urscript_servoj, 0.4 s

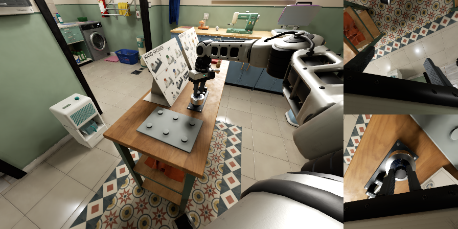R joints 99 49 -112 60 103 -80 7, 542 -412 98, 0 0 -100, -2 100 0, 26. L joints -9 122 29 121 126 -87 41, 322 292 277, 0 0 -100, 0 100 0, 110. Torso joints 374. Base. Head -27 43. Camera 114 -38 453, 65 -33 -68, -45 -89 0
servoj([1.7259, 0.8519, -1.9568, 1.0385, 1.7986, -1.3977, 0.1278]) # right
rq_move(196) # right
servoj([-0.1635, 2.1325, 0.4991, 2.1152, 2.1936, -1.5176, 0.7173]) # left
rq_move(0) # left
set_torso([0.374])
set_base([0.000, 0.000, 0.0000])
set_head([-0.4715, 0.7492])

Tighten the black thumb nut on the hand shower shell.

servoj([1.7548, 0.8430, -2.0164, 1.0407, 1.8344, -1.3689, 1.0974]) # right
rq_move(212) # right
servoj([-0.1651, 2.1336, 0.4991, 2.1145, 2.1934, -1.5166, 0.7170]) # left
set_base([0.000, 0.000, -0.0003])
